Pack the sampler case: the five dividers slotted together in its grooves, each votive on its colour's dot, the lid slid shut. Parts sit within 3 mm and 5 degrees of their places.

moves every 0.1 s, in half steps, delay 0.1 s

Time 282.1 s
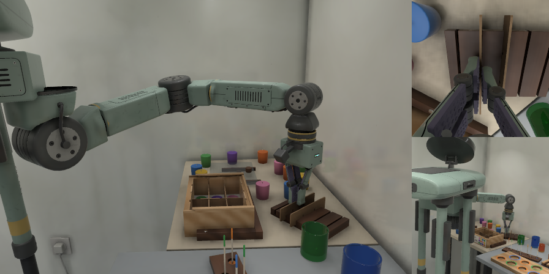C515 R560582412500600500558500419001e483521461

R500450500
R498432500
R494428499500502500500
R480442499500508502500
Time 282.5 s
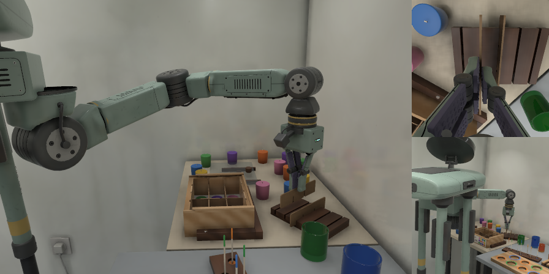C515 R559569412500600500558500419001e482514460

R461464495500514502500
R432480491498524502500
R405488486499534504500
R389490484499540504500
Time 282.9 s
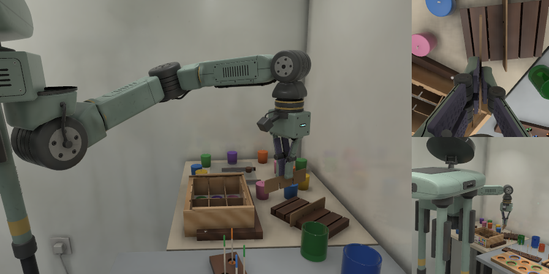C515 R546564411499600500544500410001e475512465

R383490485499544506500
R381492486497544506500
R387492485497540506500
R403494487499534506500
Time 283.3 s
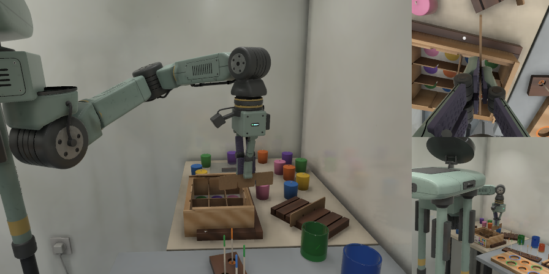C515 R521562408497600499514500401001e462512473

R424498490499528506500
R453510492499518504500
R475518495498510502500
R490516497500504502500
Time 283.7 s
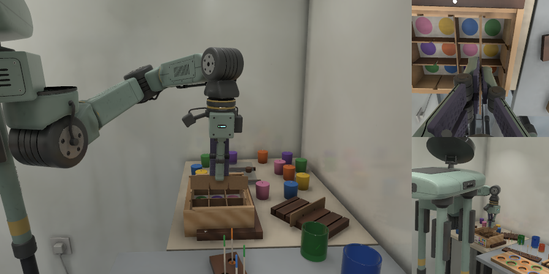C515 R510563407495600500500500400001e457515476

hold
hold
hold
R500510500
R500520500
